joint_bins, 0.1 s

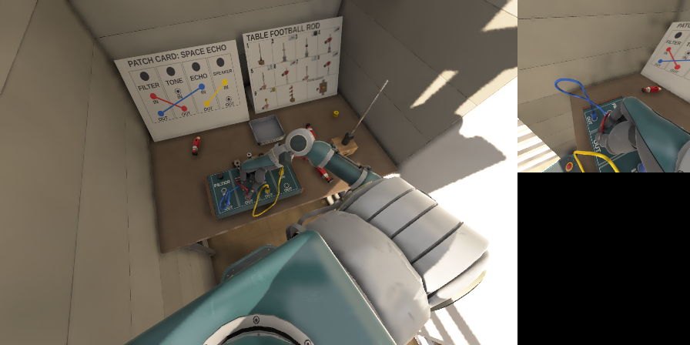R joints -15 45 -3 123 86 -68 -6, 310 -109 844, -40 50 -77, 78 63 1, 0, tips 15 39 125, 16 52 126, 7 45 63, -10 41 57, -21 41 52. Torso joints 695. Head -30 63. Camera 105 -35 1397, 39 -22 -89, -50 -87 0

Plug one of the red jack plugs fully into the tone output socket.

127 128 128 127 128 129 127 0 128 128 128 128 128 128 128 128 128 128 129 127 128 128 128 128 128 128
